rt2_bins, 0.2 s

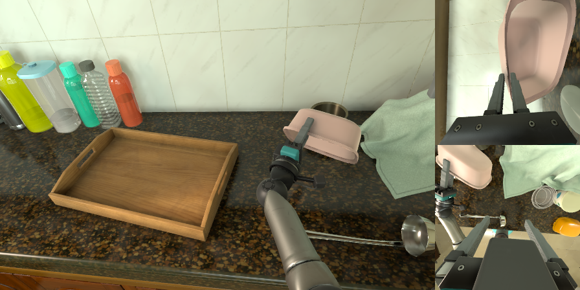R 461 -27 315, 0 0 -100, 0 -100 0, 80. L 592 199 136, 89 -42 16, 14 -7 -99, 13. Camera -19 311 609, 73 17 -66, 14 -99 -10

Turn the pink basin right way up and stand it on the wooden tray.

0 128 128 128 128 128 128 0 135 124 136 128 128 128 233
